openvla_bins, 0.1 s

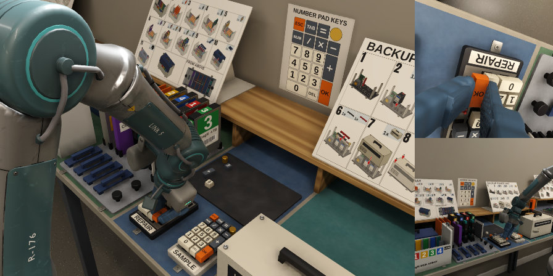R -110 166 907, -26 61 75, -65 -68 33, 13. Base. Camera 699, 0 -82 -57

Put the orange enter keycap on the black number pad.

128 128 128 128 128 128 79 128 128 128
